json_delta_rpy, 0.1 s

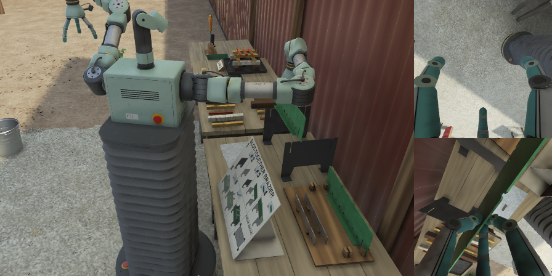R 318 -560 334, 0 1 -100, -33 94 1, 0, tips 0 -9 146, 5 4 146, -5 4 145. L 410 478 553, 0 0 -100, 0 -100 0, 142, tips 0 82 147, 71 -41 147, -71 -41 147. Base. Camera -1163 -480 1075, 82 17 -55, 19 -98 -2

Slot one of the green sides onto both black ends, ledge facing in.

{"right": {"position": {"x": 11.5, "y": -22.8, "z": -1.1}, "grip": 0.23}}
